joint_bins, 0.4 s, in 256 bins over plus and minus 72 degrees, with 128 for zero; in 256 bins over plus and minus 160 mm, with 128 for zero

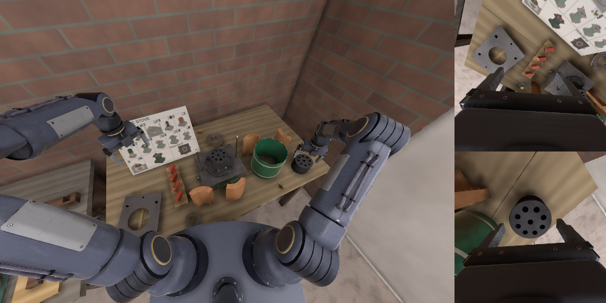R joints 28 48 -6 73 -16 49 -1, 501 -481 883, 0 0 -100, -37 -93 0, 110. L joints 25 13 17 96 -26 70 52, 427 344 1106, 1 0 -100, 78 -63 0, 110. Torso joints 587. Base. Camera 45 -5 1592, 60 -4 -80, -6 -100 0

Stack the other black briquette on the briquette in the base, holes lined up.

129 131 128 127 128 125 128 255 128 128 128 128 128 128 128 255 128 128 128 128
